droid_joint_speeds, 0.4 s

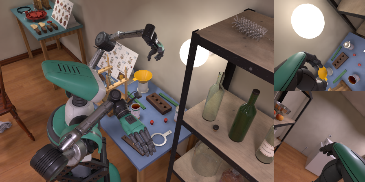R joints 35 135 26 132 -89 108 -87, 316 -359 1278, 22 -43 -88, 40 -78 48, 96, tips 15 -12 123, 21 106 124, 4 106 125, -13 107 122, -28 104 102. L joints 153 28 -105 74 98 -115 49, 472 196 1305, -26 24 -94, -91 -38 16, 36, tips 15 -21 124, 24 -72 125, 6 -72 125, -10 -40 66, -21 -39 59. Torso joints 225. Base. Camera 194 -896 2045, 13 74 -66, 99 -16 1

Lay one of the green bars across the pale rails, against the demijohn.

[0.00, -0.01, -0.01, 0.01, -0.01, 0.00, 0.00, 0.00, 0.000, 0.000, 0.000, 0.000, 0.000, 0.000, 0.000, 0.000, 0.000, 0.000, 0.000, 0.000, 0.000, 0.000, 0.000, -0.29, -0.30, -0.38, -0.17, -0.03, 0.25, 0.36, 0.63, 0.000, 0.000, 0.000, 0.000, 0.000, 0.000, 0.000, 0.000, 0.000, 0.000, 0.000, 0.000, 0.000, 0.000, 0.000, 0.003, 0.000, 0.000, 0.000]
